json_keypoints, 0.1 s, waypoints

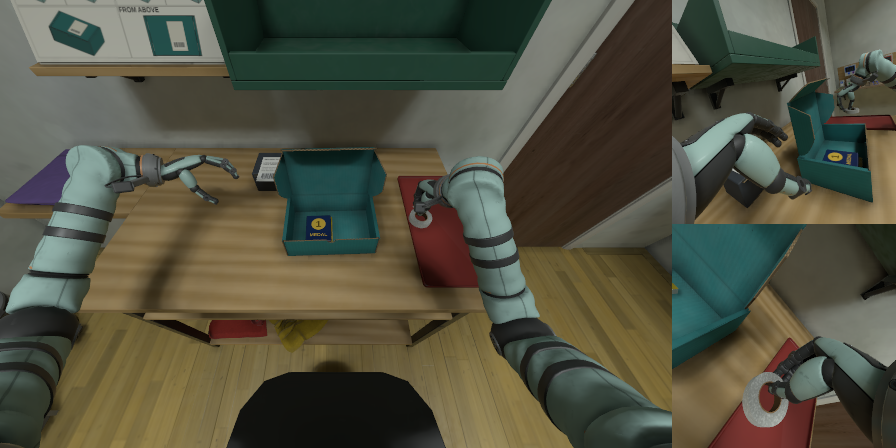R 537 -210 884, 2 0 -100, 100 4 2, 4, tips 13 30 105, 18 46 105, 3 48 105. L 538 255 958, -14 -66 -73, -74 57 -37, 59, tips 13 -4 105, 18 -75 105, 3 -75 105. Base. Head 0 43. Camera 167 1 1314, 60 0 -80, 0 -100 0
{"right": {"points": [535.6, -209.9, 1004.0, 525.4, -210.6, 883.8, 549.5, -209.6, 884.2], "thumb": [13.0, 30.4, 104.6], "index": [18.2, 46.4, 105.1], "middle": [3.2, 47.8, 104.9]}, "left": {"points": [555.2, 334.9, 1046.4, 509.5, 277.4, 943.7, 567.3, 232.9, 973.0], "thumb": [12.5, -3.8, 104.6], "index": [17.7, -75.0, 105.5], "middle": [3.2, -75.0, 105.3]}, "base": [0.0, 0.0, 0.000], "head": [0.001, 0.747]}

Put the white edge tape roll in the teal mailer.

{"right": {"points": [499.3, -158.6, 1015.0, 490.8, -159.5, 894.9, 510.8, -158.6, 895.1], "thumb": [14.3, 44.1, 100.1], "index": [16.8, 37.0, 102.3], "middle": [3.5, 43.3, 103.0]}, "left": {"points": [555.1, 335.0, 1046.5, 509.6, 277.3, 943.9, 567.0, 233.2, 973.0], "thumb": [12.6, -3.9, 104.6], "index": [17.2, -75.6, 105.0], "middle": [3.2, -75.7, 104.9]}, "head": [-0.011, 0.738]}
